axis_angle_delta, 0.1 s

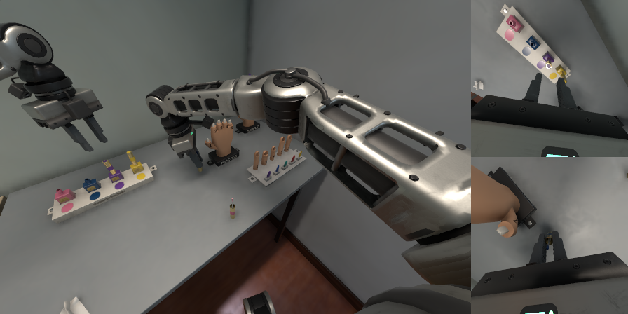R 521 -12 54, -2 -25 -97, -100 10 0, 13. L 550 241 161, -1 -4 -100, 82 -58 1, 30. Base. Head -16 41. Camera 121 -23 401, 73 -21 -65, -27 -96 0

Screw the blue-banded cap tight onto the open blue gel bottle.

right position: -0.1 0.4 2.7; rotation: 0.89 -0.16 0.44 6.6; gripper: 0.0
left position: -0.5 -1.3 0.5; rotation: -0.30 0.15 0.94 19.2; gripper: 3.4
head: 0.1 0.0
